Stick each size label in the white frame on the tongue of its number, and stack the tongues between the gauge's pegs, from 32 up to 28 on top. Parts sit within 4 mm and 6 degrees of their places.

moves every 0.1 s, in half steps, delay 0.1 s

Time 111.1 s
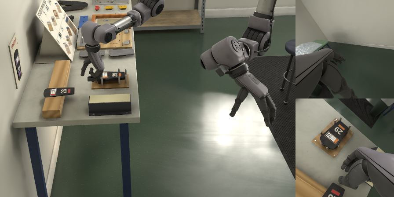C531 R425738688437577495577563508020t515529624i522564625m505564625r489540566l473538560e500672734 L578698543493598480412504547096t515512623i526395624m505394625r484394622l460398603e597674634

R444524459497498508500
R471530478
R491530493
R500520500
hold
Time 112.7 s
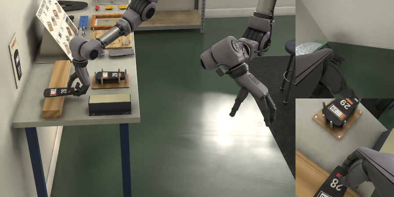C531 R411751681433574493574567507017t515530624i522562625m505562625r489540566l473538560e490669714 L577698543493598480412504547096t515512623i526395624m505394625r484394622l460398603e597674634

R502500502501500504500t500504500i500495500m500495500
R500500500499500504500t500504500i499495500m500495500
R502502500499500506500t500502500i500498500m500495500
R502502500499500508500t500499500m500494500
R502500500499500508500t501505499i500496499m500498499r500500499l500500499
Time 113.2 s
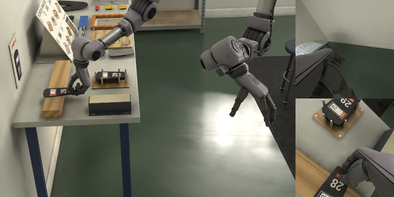C531 R411751681430571493571570507007t515534625i521557626m505555626r489540566l473538560e492670715 L577698543493598480412504548096t515512623i526395624m505394625r484394622l460398603e597674634

Rt501511497i500494498m500498498r500500497l500500497
Rt501515495i499494497m500498497
Rt501513496i500495498r500500497l500500497
Ri499494498m500495497r500500497l500500498
Rr500500497l500500498
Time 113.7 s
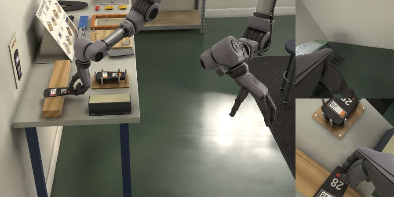C531 R412751681427568492568573507003t515536624i521555625m505554625r489540563l473538557e494671716 L577698543493598480412504547096t515512623i526395624m505394625r484394622l460398603e597674634

R500496500501500504500r500500497l500500498
R502488500499500510500
R504478499499500520500m500495498r500501497l500501498
R504472501498500529500
R508470501497500535500
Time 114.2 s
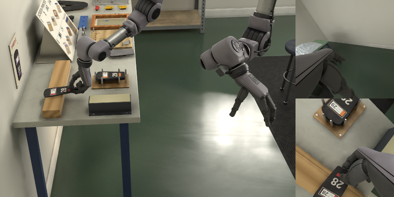C531 R411748681422563492562578507001t515537624i521553625m505553624r489540559l473538554e497672718 L577698543493598480412504547096t515512623i526395624m505394625r484394622l460398603e597674634

R513470504495500535500r500501498l500501498
R533472518496500531500
R553478535497502525500
R573486551498504514500t501510497m500498500r500502499l500501499
R581490560
